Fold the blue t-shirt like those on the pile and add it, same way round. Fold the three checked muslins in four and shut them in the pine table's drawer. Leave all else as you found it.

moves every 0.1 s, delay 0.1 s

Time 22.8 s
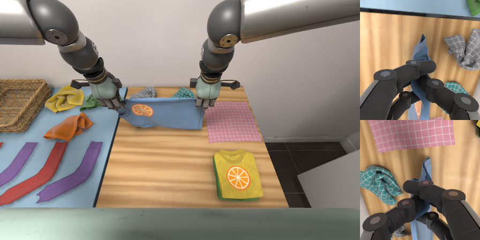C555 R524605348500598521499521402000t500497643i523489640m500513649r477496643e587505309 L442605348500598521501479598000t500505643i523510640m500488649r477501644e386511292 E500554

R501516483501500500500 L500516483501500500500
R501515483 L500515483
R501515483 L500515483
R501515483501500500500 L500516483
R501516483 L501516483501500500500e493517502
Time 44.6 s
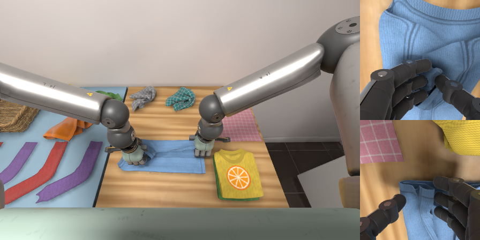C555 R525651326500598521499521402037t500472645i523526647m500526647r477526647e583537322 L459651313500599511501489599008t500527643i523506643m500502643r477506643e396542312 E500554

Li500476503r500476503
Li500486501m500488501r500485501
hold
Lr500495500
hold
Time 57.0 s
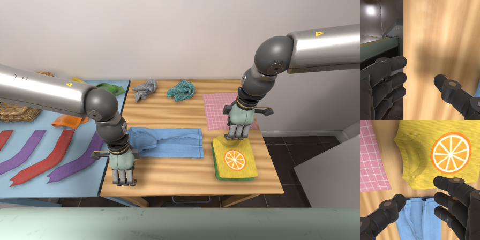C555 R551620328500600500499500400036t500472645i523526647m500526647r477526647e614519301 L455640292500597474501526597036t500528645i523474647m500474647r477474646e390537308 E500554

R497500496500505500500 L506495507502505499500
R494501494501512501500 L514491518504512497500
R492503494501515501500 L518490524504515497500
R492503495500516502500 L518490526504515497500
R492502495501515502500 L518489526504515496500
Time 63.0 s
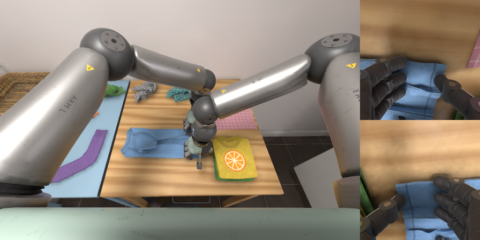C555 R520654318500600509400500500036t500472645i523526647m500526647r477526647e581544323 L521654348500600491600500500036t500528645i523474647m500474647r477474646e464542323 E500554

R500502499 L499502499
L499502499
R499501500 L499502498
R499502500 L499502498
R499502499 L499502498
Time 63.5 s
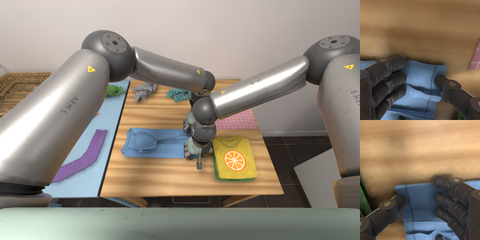C555 R520655319500600509400500500036t500472645i523526647m500526647r477526647e581545323 L521656348500600491600500500036t500528645i523474647m500475647r477474646e465543323 E500554

R499502499 Lm500499500
hold
R500501499 L499502499
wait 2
R499501499t500503500i500496500m500497500r500497500 Lt500497500i500503500m500503500r500503500
R498501499t500504500i500495500m500495500r500495500 L497502498t500496500i500505500m500504500r500504500
R496501499i500495500 L496502498r500504500
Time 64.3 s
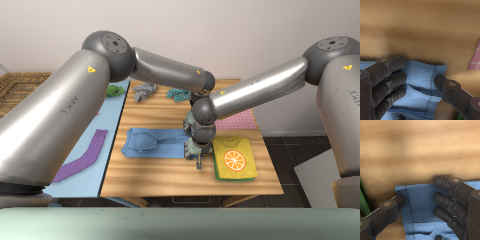C555 R520656319500600509400500501036t500472645i523526647m500526647r477526647e581546323 L521656348501600491600499500035t500527645i523474647m500475646r477474646e465543323 E500554

R496502499t500504500i500495500m500495500r500495500 L496502498t500496500i500505500m500504500r500504500
R496502499t500504500i500495500m500495500r500495500 L495502499t500496500i500505500m500504500r500504500
R496501499t500504500i500495500m500496500r500495500 L495502499t500496500i500505500r500504500
R496501499t500504500i500495500m500496500r500495500 L495502499t500496500i500505500m500503501r500504500
R496502499t500504500i500495500m500496500r500495500 L495502499t500496500i500505500m500503501r500504500
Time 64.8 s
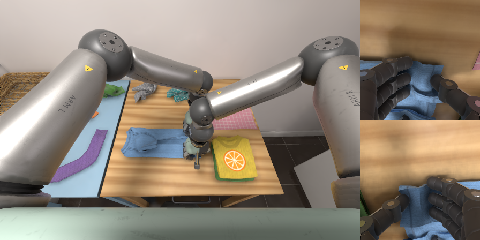C555 R519656319501600509400501500024t500477645i523518647m500519646r477518647e579546324 L519656348501600491600499500025t500523645i523481647m500481646r477480646e463543324 E500554

R496502499t500504500i500495500m500496500r500495500 L495502499t500496500i500505500m500503501r500504500
R496501499i500495500m500496501r500495500 L495502498t500496500i500505500m500504500r500504500
R496502499t500504501i500495500m500496501r500495500 L495502499t500496500i500505500m500504500r500504500
R496502499i500495500m500496501r500495500 L495502499t500496500i500505500m500504500r500504500
R496501499t500504500i500495500m500495500r500495500 L495502499i500505500m500504501r500504501
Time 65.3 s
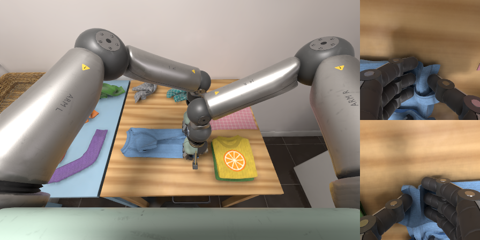C555 R517656319501600509400501501013t500481645i523510647m500512647r477511647e578546324 L517656348501600491600499500014t500519645i523489647m500487646r477486646e461542324 E500554

R496502499t500505500i500494500m500495500r500495500 L495502499t500496501i500505500r500504501
R496502499t500506500i500494500m500495500r500495500 L494502499t500496500i500505500m500504500r500504500
R496502499t500501500i500494500m500495500r500494500 L494502499t500495500i500505500m500505500r500506500
R496502499i500495500m500494500r500494500 Lt500500499i500506500r500506500
Rt500500499i500496499m500494499 Li500505500m500504500r500505500
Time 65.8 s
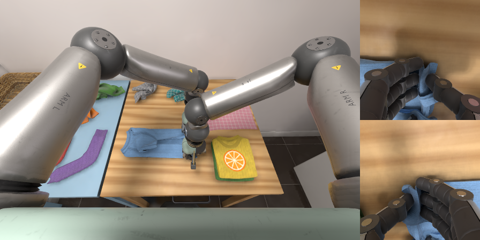C555 R515655319501600509400501501006t500483646i523503647m500506647r477505647e576546325 L516656348501600491600499500006t500516645i523495647m500493647r477493647e460542324 E500554

R498502499t500507497i500496498m500497498r500496498 Lm500505500r500506500
R499501499t500519492i500491495m500492495r500492495 Lt500499500m500505500
Rt500529486i500487493m500487493r500487492 Lt500499500m500505500
Rt500531483i500486492m500484492r500486492 Lt500488496i500507497m500505497r500507496
Ri500490494 Lt500477490i500512494m500511494r500512493
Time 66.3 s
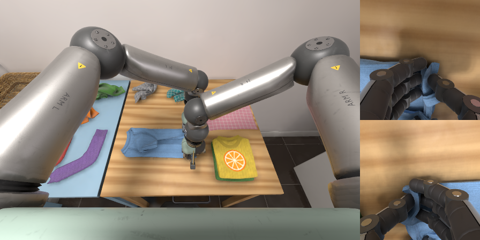C555 R515656319501600509400501500003t500486644i523493643m500507647r477498644e576547325 L515655348501600491600499500005t500519645i523499647m500496647r477497648e460542324 E500554

Rt500526485i500495497r500490495 Lt500469483i500516491m500516491r500516490
Ri500499500 Lt500471484r500514492
L498502499t500473485i500507496r500512494
R498497499 L497497499i500501499
R497489499 L495489500
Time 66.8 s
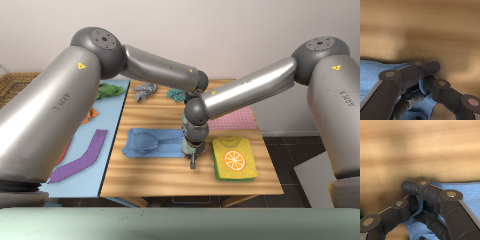C555 R515655319500600509400500500002t500489643i523487639m500509647r477496644e576547324 L515655348500600491600499499002t500513643i523515639m500493647r477503644e460542324 E500554

R496482499500500501500 L494483500501499500500t500477487
R495480498 L493480499
R493480498m500478490 L492480500m500523489
R490481499 L490481500t500483490
R489483500500500500500i500499500 L488482500500500499500t500483490
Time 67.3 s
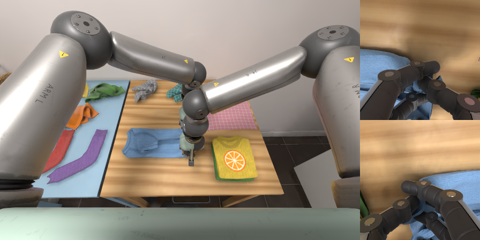C555 R512646319499600509400499500001t500491642i523487639m500510648r477495643e576541324 L512646348501600492600499500000t500505640i523514639m500490649r477511641e455535324 E500554

R488483500t500522487 L488483500r500502499
R488483499 L488483500
R489483499 L489483499499500499500
R487484499m500476489 L488483499
R485486499500500501500 L485486500500500499500
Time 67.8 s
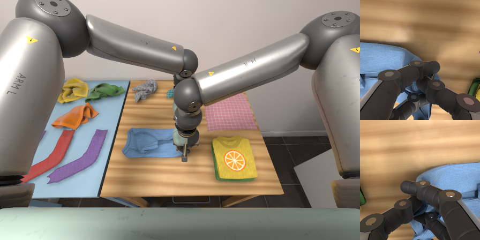C555 R506637319499600509400499500000t500494641i523486639m500511649r477495643e572536324 L506637348502600491600498500000t500504640i523514639m500489649r477513639e447528323 E500554

R483488499r500492495e488491499 L483488500500500499500
R483489500501500500500e483486498 L482489500500499499500
R482489499e481482497 L482489500500499499500
R482489499500500501500e485485497 L482489500500500498500
R483491499e486491498 L482491499
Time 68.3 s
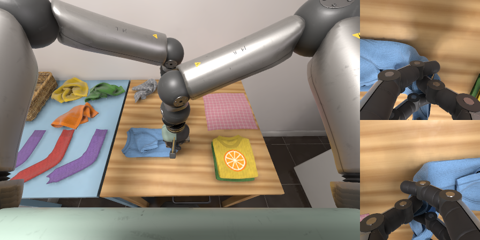C555 R497630319498600510400498500000t500494641i523486639m500512649r477494643e564528323 L497630348505599491600495501000t500504640i523514639m500489649r477513639e437523321 E500554

R482492500 L482492500499500499500
R481494500501500501500 L481494500499500499500
R481496500r500492496 L480496500500500499500
R481496499 L481497500500500499500
R480496499 L481496500500500498500
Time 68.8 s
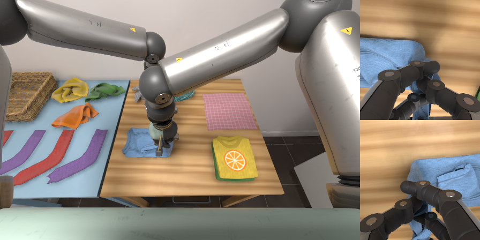C555 R486627320497599510400497500000t500494641i523486639m500512649r477494643e555525322 L486627349507599490600493501000t500504640i523514639m500489649r477513639e426520319 E500554

R480498499501500501500 L481497500
R481500499 L481500500500499499500
R482502499 L481503500499499499500
R482504500500500501500 L481505500499500499500
R482506500 L482506499500500499500
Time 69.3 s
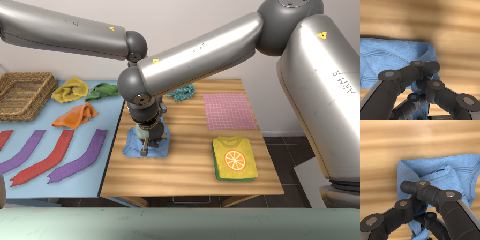C555 R475627320496599511400496500000t500494641i523486639m500512649r477494643e546527321 L475627349510599489599490501000t500504640i523514639m500489649r477513639e416520316 E500554

R483507499501500501500 L482506499500500499500
R483507499e483504497 L482506500500500499500e483511496
R483507499 L483507500500500498500e483514497
R484509499 L483509500
R486511499500500501500 L485511500500500499500
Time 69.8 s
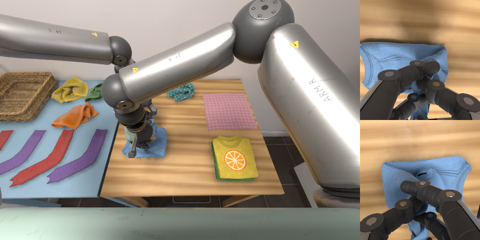C555 R465631320495599511400495499000t500494641i523486639m500512649r477494643e536530320 L465632350513599489599487501000t500504640i523514639m500489649r477513639e406525314 E500554

R487513500e490518500 L487513500
R487513500501500501500 L488513500500499499500e490518499
R487513499501500501500 L487513499e487520498
R487513499 L486514499500500499500
R488515498 L487514500500500499500
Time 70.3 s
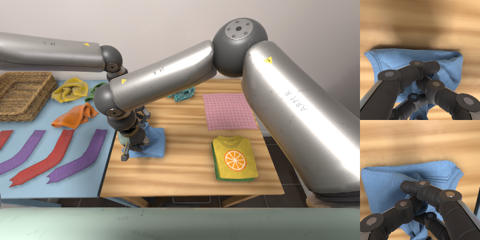C555 R457639321494599512400494499000t500495641i523486639m500512649r477493643e529536318 L457639350515598489599485502000t500504640i523514639m500489649r477513639e400531312 E500554

R489515499 L489515500500500499500
R491516499500500501500 L490516500500500499500
R491516499 L490516500e494516499
R493512499 L493512499e494518499
R497505499 L497505499e498510500
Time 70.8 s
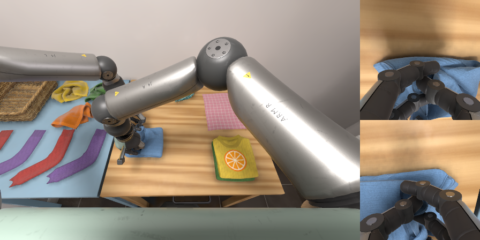C555 R451648321493599511400493499000t500495641i523486639m500512649r477493643e522543316 L451648350517598488599484502000t500504640i523514639m500489649r477513639e396538311 E500554

hold
hold
hold
hold
hold
R502500498 L502499499
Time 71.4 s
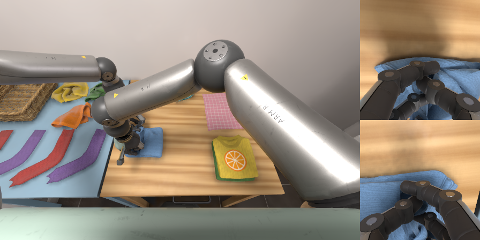C555 R451648321493599512400493499000t500495641i523486639m500512649r477493643e522544316 L451649350517598488599484502000t500504640i523514639m500489649r477513639e395540311 E500554

hold
hold
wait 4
Lr500501500
Rt500511494i500509503m500484492r500501499 Lt500492496i500491504m500516492r500492503
Rt500492501i500525506m500502496r500520503 Lt500511502i500475507m500497496r500478506
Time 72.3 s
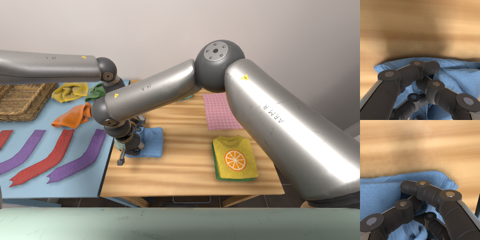C555 R451649321493599512400493499000t500495641i523486639m500512649r477494643e522544316 L451649350517598488599484502000t500504640i523514639m500489649r477513640e395540311 E500554

Rt500476504i500535507m500513497r500534504 Lt500525505i500462507m500487497r500466506
Rt500473504i500535505m500516498r500531503 Lt500528505i500470504m500484497r500463504
Rt500475503i500524502m500518499r500523501 Lt500522504i500481502m500482500r500475503
Rt500488501i500513500m500510500r500510500 Lt500511502i500487501m500489501r500486501
Rt500496500m500504500 L501499499t500504500m500495500
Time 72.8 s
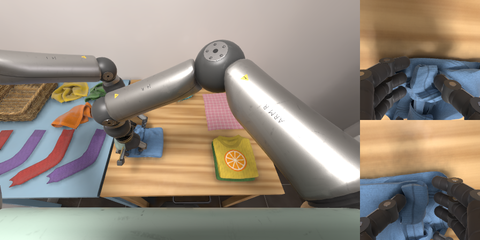C555 R451649321493599512400493499041t500470645i523526647m500528646r477528647e522544316 L451649350517598488599484502039t500529645i523477646m500473646r477473647e395540311 E500554

Lt500501500m500499500
hold
hold
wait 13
R502500499500500502500 L503499499500501506500
R504500498500500504500e515507508 L505498499500502513500
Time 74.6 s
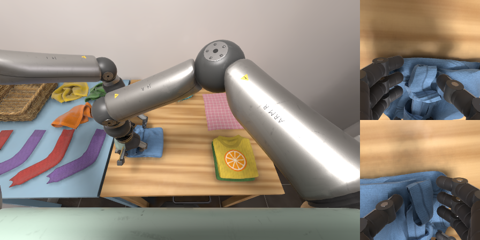C555 R451649321493599512400493499045t500468645i523530646m500530646r477530647e522544316 L451649351515598488599485502044t500531645i523470647m500470646r477470647e395540311 E500554

R505500499500500506500e519510509 L506498500500502516500
R505501499500500505500e518511509 L506499500500502516500
R503500499500499505500 L505499499500502515500
R501500499500499505500 L502498499500502513500
R497501498500499505500 L496501497500501508500
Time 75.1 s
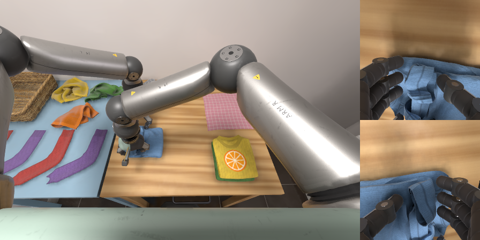C555 R452649320483598511401483498045t500468645i523530646m500530646r477530647e530549320 L453649350487598488599512498044t500531645i523470647m500470646r477470647e412537319 E500554

R493499499500500506500 L492500499
R490499499500500506500 L489500499
R490499499500499505500 L489500499
R491499499500499504500 L490500499
R491498499500500504500 L491500499
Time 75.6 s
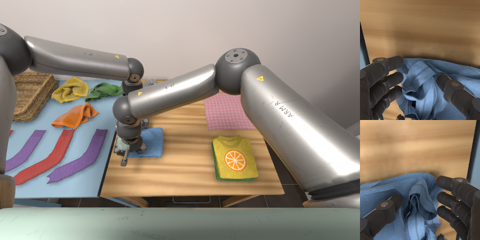C555 R448650320474596511403475497045t500468645i523530646m500530646r477530647e534551321 L448649350483598488599517498044t500531645i523470647m500470646r477470647e414537320 E500554

R491498499500500505500 L490499499
R491498499500499506500 L489499499
R491498499500499505500 L489499499
R491497499500500505500 L490499499
R491497499500500506500 L490498499
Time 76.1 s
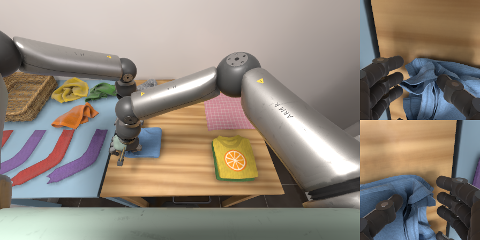C555 R442649320465593510406465497045t500468645i523530646m500530646r477530647e535553322 L441649351483598488599517498044t500531645i523470647m500470646r477470647e410536318 E500554

R491498499500499506500 L490498499
R491498499500499505500 L490499499
R491498499500500505500 L489499499
R491498499500500505500 L489499499
R491499499500499504500 L490499498
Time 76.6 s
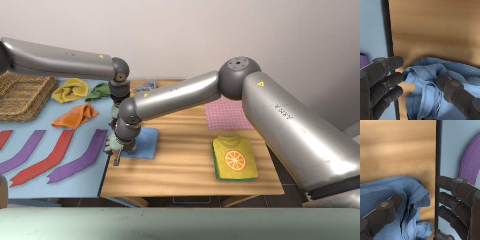C555 R436648320456589510410456496045t500468645i523530646m500530646r477530647e537556322 L435649351483598488599517498044t500531645i523470647m500470646r477470647e406536316 E500554

R491498499500499505500e500501500 L490499499
R491498499501500505500e501503500 L490498499
R492497499501500505500e502506500 L490498499
R492496499500499505500e502505500 L491497499
R493494499500499504500 L493494499
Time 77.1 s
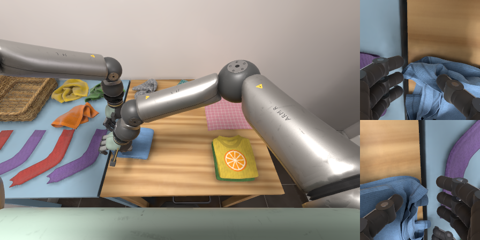C555 R430647320448585510414449495045t500468645i523530646m500530646r477530647e537558322 L429649351483598488599517498044t500531645i523470647m500470646r477470647e402535314 E500554

R495491499 L494491499
R496489498500500501500 L496490498
R498488499500500501500 L498489499
R500488499 L499488499
R501488499 L500488499
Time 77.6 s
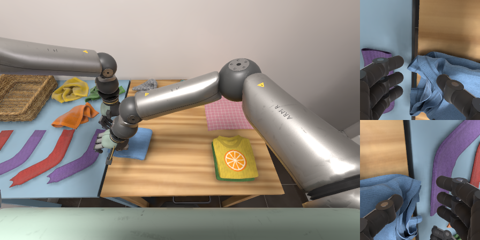C555 R428643320446583509416446494045t500468645i523530646m500530646r477530647e537557322 L426645351483598488599517498044t500531645i523470647m500470646r477470647e399533312 E500554

R501488499 L501488499
R501488499 L501487499
R501488499 L501488499
R501489499 L501489499
R501493499 L501492499
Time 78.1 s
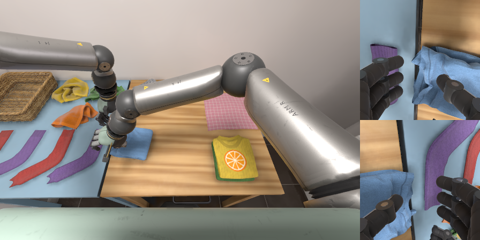C555 R428637320445583509416446494045t500468645i523530646m500530646r477530647e538554322 L426639350483598488599517498044t500531645i523470647m500470646r477470647e398530311 E500554

hold
hold
hold
R511499499500501497500t500503500i500498500m500497500r500497500e500492500 L512499498500501499500t500497500i500504500m500503500r500503500
R521499498499502493500t500505500i500495500m500495500r500495500 L524499497501501499500t500495500i500505500m500505500r500505500e512499507
R524499497499503491500t500505500r500495500 L528499496501501499500r500505500
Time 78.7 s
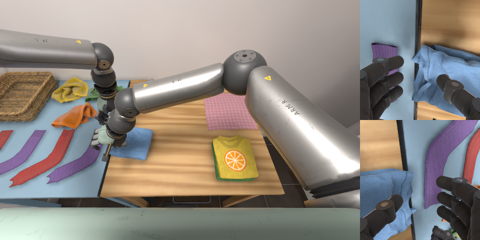C555 R429635320447584510415447495044t500468645i523529646m500530646r477530647e539551323 L428637350484598488599516497043t500531645i523471647m500471646r477470647e399529311 E500554

R525500497499503491500i500499500m500499500r500498500 L528499497501502499500t500496499i500502499m500501500r500502499
R524501497499502491500t500510498i500496499m500495499r500495499 L526500497501502499500t500491498i500505499m500504499r500505499
R523500498499503491500t500501500i500499500m500499500r500499500 L527500497501502498500t500498500i500501500m500501500r500501500
R523499497499503491500t500506498i500496499m500496499r500496499 L527500496t500495499i500503500m500503500r500503500
R524499497499502491500t500497501i500500501m500500501r500501501 L527499497501501499500t500503501i500499501m500500501r500499501
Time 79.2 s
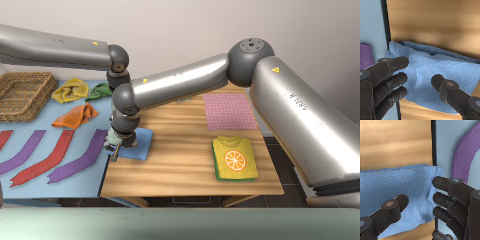C555 R442636319462592510407462501030t500476644i523524646m500524646r477524646e539546323 L443638349486598490599514494030t500523644i523477646m500476646r477476646e405529314 E500554

R524500497499502491500 L527499497501502499500i500499500
R523502498499503491500t500497501r500502500 L527500496501502499500m500499500r500499500
R521506497499504491500 L526504496501503498500
R519511497500504491500 L524509496501503498500
R518514498500504491500 L523511496501503499500
